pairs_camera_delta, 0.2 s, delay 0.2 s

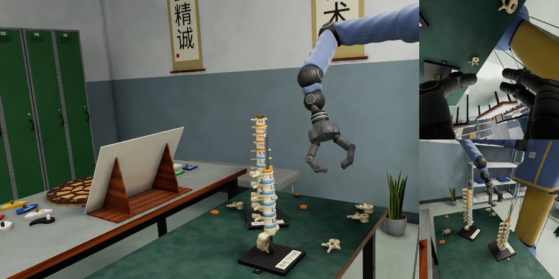R 432 103 1323, 18 93 -33, 94 -26 -22, 45, tips 0 -35 159, 15 33 161, -15 32 160. Base. Camera 596, -7 -98 -18

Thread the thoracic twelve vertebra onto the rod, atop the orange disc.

position x=+74 y=+42 z=+60 rotation rx=-2.0 ry=-14.4 rz=-0.1 grip=+1 thumb thumb_x=+0 thumb_y=-1 thumb_z=+0 index index_x=+0 index_y=+0 index_z=+0 middle middle_x=+0 middle_y=+0 middle_z=+0 | base forward=+0 left=+0 turn_left=+0.0
